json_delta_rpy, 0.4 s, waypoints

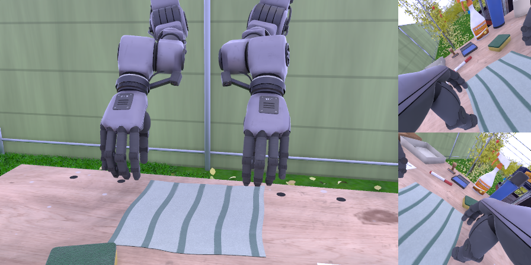R 676 -109 94, 0 5 -100, 100 -1 0, 60, tips 15 9 124, 24 84 126, 5 84 125, -14 85 122, -35 81 111. L 677 105 94, 0 -5 -100, -100 1 0, 60, tips 15 -9 124, 24 -84 126, 5 -85 125, -14 -84 122, -35 -81 111. Base. Camera 1323 104 359, -95 -14 -29, -14 99 -1

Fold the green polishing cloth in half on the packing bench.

{"right": {"position": {"x": -0.5, "y": -0.3, "z": -39.5}, "rotation": {"roll": -0.5, "pitch": -0.3, "yaw": 0.0}, "thumb": {"thumb_x": 0.5, "thumb_y": 0.3, "thumb_z": 0.1}, "index": {"index_x": 0.1, "index_y": 0.1, "index_z": -0.3}, "middle": {"middle_x": 0.0, "middle_y": -0.5, "middle_z": 0.0}, "ring": {"ring_x": -0.4, "ring_y": -0.2, "ring_z": 0.0}, "little": {"little_x": -0.5, "little_y": 3.4, "little_z": -1.7}}, "left": {"position": {"x": -0.4, "y": 0.0, "z": -40.5}, "rotation": {"roll": 0.3, "pitch": -0.2, "yaw": 0.0}, "grip": 0.62, "thumb": {"thumb_x": -0.2, "thumb_y": 0.3, "thumb_z": 0.0}, "index": {"index_x": -0.1, "index_y": 0.2, "index_z": 0.0}, "middle": {"middle_x": 0.0, "middle_y": 0.2, "middle_z": 0.0}, "ring": {"ring_x": -0.2, "ring_y": -0.6, "ring_z": 0.0}, "little": {"little_x": -0.4, "little_y": -3.0, "little_z": -1.4}}, "base": {"forward": 0.1, "left": 0.0, "turn_left": 0.0}}
